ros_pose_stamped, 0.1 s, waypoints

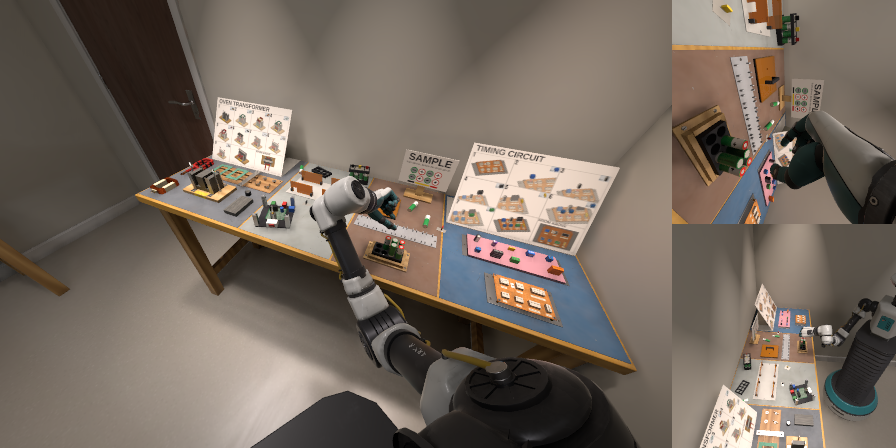R 441 -447 141, -45 -59 -67, 80 -61 0, 18, tips 15 23 124, 15 70 126, 7 43 74, -10 40 66, -21 39 59. Base. Head -30 38. Camera 107 -47 566, 63 -39 -67, -50 -87 4
pose: {position: {x: 0.4410, y: -0.4473, z: 0.1415}, orientation: {x: 0.819, y: 0.404, z: -0.364, w: 0.182}}
gripper: {position: 0.0182}
thumb: {thumb_x: 0.0151, thumb_y: 0.0232, thumb_z: 0.1245}
index: {index_x: 0.0149, index_y: 0.0698, index_z: 0.1256}
middle: {middle_x: 0.0067, middle_y: 0.0431, middle_z: 0.0737}
ring: {ring_x: -0.0097, ring_y: 0.0403, ring_z: 0.0658}
little: {little_x: -0.0215, little_y: 0.0393, little_z: 0.0593}
base: {forward: 0.0000, left: 0.0000, turn_left: 0.000}
head: {pan: -0.523, tilt: 0.664}

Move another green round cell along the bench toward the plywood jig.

pose: {position: {x: 0.4395, y: -0.4464, z: 0.1433}, orientation: {x: 0.818, y: 0.403, z: -0.368, w: 0.184}}
gripper: {position: 0.0180}
thumb: {thumb_x: 0.0153, thumb_y: 0.0232, thumb_z: 0.1245}
index: {index_x: 0.0148, index_y: 0.0699, index_z: 0.1256}
middle: {middle_x: 0.0066, middle_y: 0.0431, middle_z: 0.0738}
little: {little_x: -0.0216, little_y: 0.0394, little_z: 0.0593}
base: {forward: 0.0180, left: -0.0066, turn_left: 0.008}
head: {pan: -0.506, tilt: 0.662}
